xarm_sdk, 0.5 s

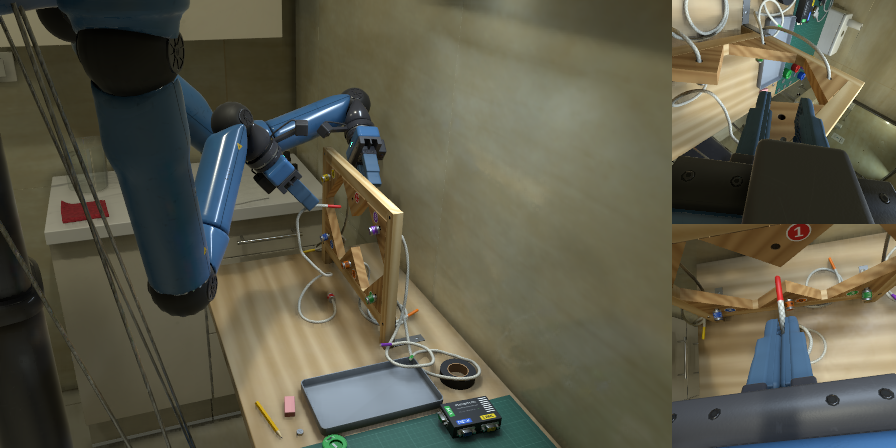R 437 32 248, 64 -9 -76, -13 -99 1, 5. L 584 35 253, -27 -79 -55, -6 -56 83, 25. Base. Camera -73 -956 731, 45 78 -43, 87 -49 2
right.set_servo_cartesian([436.8, 32.0, 248.2, 179.4, -40.3, -7.1])
right.set_gripper_position(42)
left.set_servo_cartesian([583.7, 34.6, 252.6, 123.6, 5.9, -14.7])
left.set_gripper_position(226)
base.move(0.0, 0.0, 0.0)

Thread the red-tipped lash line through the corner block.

right.set_servo_cartesian([437.0, 32.5, 248.0, 179.4, -40.3, -7.1])
right.set_gripper_position(0)
left.set_servo_cartesian([580.9, 32.2, 253.5, 123.0, 5.5, -15.0])
